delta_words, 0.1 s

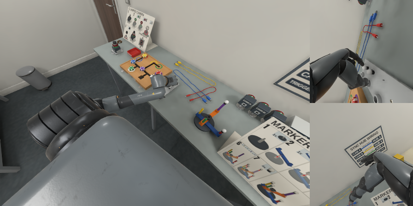R 489 132 115, -17 45 88, 98 12 13, 96, tips 17 -13 122, 29 106 123, 6 107 125, -18 107 121. L 114 577 534, -3 83 56, -96 13 -26, 25, tips 16 -18 123, 26 -75 125, 6 -43 75, -13 -40 67. Base. Head 37 57. Camera 632, 0 84 54, 100 0 0

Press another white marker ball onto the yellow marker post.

R right 0t500500500 L left 1 close 1t500501500i500500500m500500499r500500500 B500500500
